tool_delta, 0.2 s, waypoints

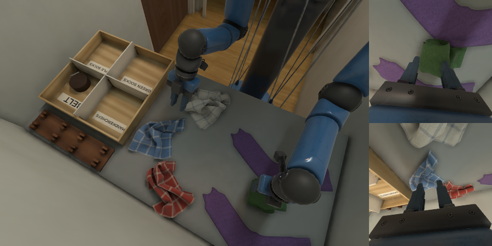R -47 585 309, -23 91 -34, 82 0 -57, 30. L 233 657 21, 1 100 -1, 94 -1 -34, 50. Base. Camera 731, -4 93 37, 100 4 0

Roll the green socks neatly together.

R500500500 L501493506486500505503 B500500500
